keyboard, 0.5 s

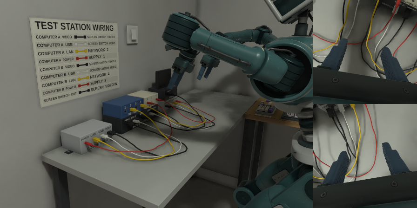R 248 210 1277, -30 92 25, 65 0 76, 61. L 75 200 1005, -36 92 16, 40 1 91, 61. Base. Camera 420, 0 27 96, 100 -1 0

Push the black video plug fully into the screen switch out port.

R> d18 r11 s12 k1 e1 L> d18 r2 s12 k1 q1 l1
